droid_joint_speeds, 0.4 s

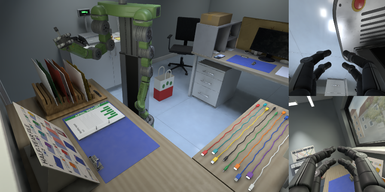R joints 0 -20 88 59 103 -61 65, 591 -1 1293, 53 79 32, 85 -46 -26, 3, tips 18 -10 146, 18 9 146, -18 9 146, -18 -9 146. L joints 2 -23 8 45 156 58 -115, 42 226 405, -34 11 -94, -26 -97 -2, 29, tips 18 23 146, 18 -22 147, -18 -22 147, -18 22 147. Torso joints 662. Base. Camera 1228 860 1576, -73 -41 -55, -49 87 1

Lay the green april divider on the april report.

[0.67, 0.27, -0.28, 0.07, 0.57, -1.07, 0.36, 0.96, 0.000, 0.000, 0.000, 0.000, 0.000, 0.000, 0.000, 0.000, 0.000, 0.000, 0.000, 0.000, 0.00, 0.00, 0.04, -0.06, 0.00, -0.03, 0.01, 0.77, 0.000, 0.000, 0.000, 0.000, 0.000, 0.000, 0.000, 0.000, 0.000, 0.000, 0.000, 0.000, 0.003, 0.000, 0.000, 0.000]
